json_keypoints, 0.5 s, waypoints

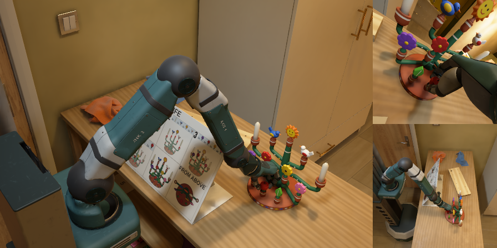R 596 -143 65, 11 1 -99, 94 -34 10, 19, tips 15 30 124, 21 62 125, 4 66 125. Base. Camera -211 -673 1015, 52 60 -60, 76 -65 1
{"arm": {"points": [583.6, -144.6, 184.2, 578.3, -136.4, 63.1, 614.5, -149.6, 66.8], "thumb": [15.4, 30.4, 124.0], "index": [20.9, 62.4, 124.6], "middle": [4.0, 65.7, 124.8]}, "base": [0.0, 0.0, 0.000]}

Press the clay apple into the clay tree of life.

{"arm": {"points": [580.4, -156.6, 201.0, 571.8, -147.1, 79.5, 614.7, -163.8, 84.0], "thumb": [15.3, 26.7, 124.3], "index": [21.1, 66.1, 124.9], "middle": [3.8, 69.2, 125.3]}}
